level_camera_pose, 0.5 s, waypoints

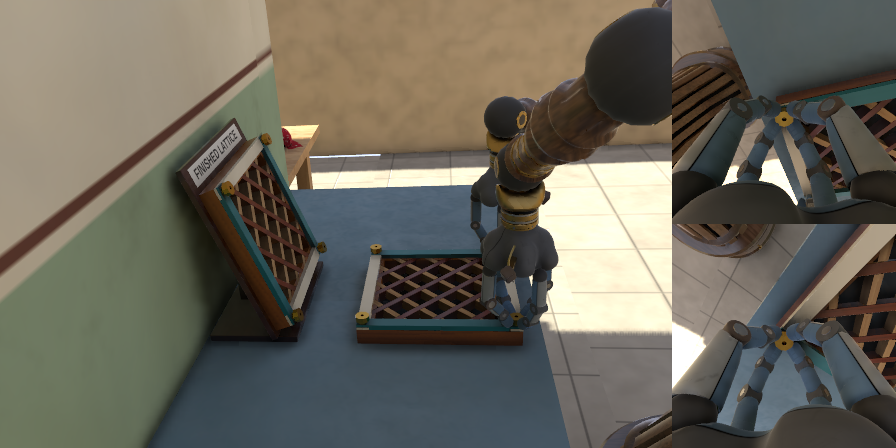R 305 654 1242, 1 100 0, -96 1 26, 17, tips 0 -18 179, 19 -1 178, 1 19 178, -18 1 179. L 264 654 968, 0 100 0, -92 0 -38, 17, tips 0 19 178, 18 0 179, 0 -18 178, -19 0 178. Base. Camera 713, -4 42 91, 100 9 0
R576664561501600500404501526017t500500500i500500500m500500500r500500500 L566664492500600500408500462017t500500500i500500500m500500500r500500500 B500500500

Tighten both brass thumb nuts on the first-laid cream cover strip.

R576663560500600500425500567003t500524485i468504478m496467477r533495477 L566663492500600500400500508003t500477485i467505478m504532477r533497477
